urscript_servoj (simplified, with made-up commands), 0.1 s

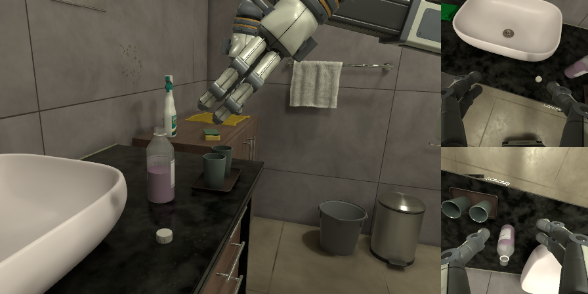R joints -2 101 183 0 -93 -89, 678 -151 254, 15 0 -99, -2 100 0, 71, tips 0 -47 146, 12 41 147, -12 41 147. L joints -2 102 83 1 -60 90, 705 142 302, 66 -4 -75, -4 -100 1, 100, tips 0 59 146, 12 -58 147, -12 -58 147. Torso joints 672. Camera 699 568 356, 0 -96 -27, -100 -1 3
right: servoj([-0.0324, 1.7639, 0.183, -0.0044, -1.6173, -1.5555])
right: rq_move(112)
right: set_thumb([0.000, -0.047, 0.146])
right: set_index([0.012, 0.041, 0.147])
right: set_middle([-0.012, 0.041, 0.147])
left: servoj([-0.0392, 1.7808, 0.083, 0.0103, -1.0539, 1.5770])
left: rq_move(53)
left: set_thumb([0.000, 0.059, 0.146])
left: set_index([0.012, -0.058, 0.147])
left: set_middle([-0.012, -0.058, 0.147])
set_torso([0.672])

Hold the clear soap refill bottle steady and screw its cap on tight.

right: servoj([-0.0780, 1.7082, 0.192, -0.0060, -1.5245, -1.5090])
right: rq_move(115)
right: set_thumb([0.000, -0.044, 0.146])
right: set_index([0.012, 0.043, 0.147])
right: set_middle([-0.012, 0.043, 0.147])
left: servoj([-0.0441, 1.7009, 0.072, 0.0084, -0.8057, 1.5803])
left: rq_move(46)
left: set_thumb([0.000, 0.061, 0.145])
left: set_index([0.012, -0.060, 0.146])
left: set_middle([-0.012, -0.060, 0.146])
